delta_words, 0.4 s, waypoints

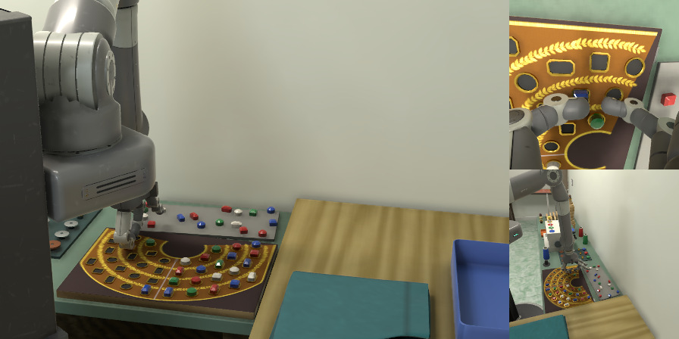R -257 861 1700, 1 99 11, 16 -11 98, 13, tips 0 -17 152, 30 120 161, 0 19 160, -30 121 160. Base. Camera 892, 1 37 93, 100 -2 0

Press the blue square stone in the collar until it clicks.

R right 27 up 23 away 27 ccw 1 open 15t500486514i500503497m500501500r500504496 B500500500
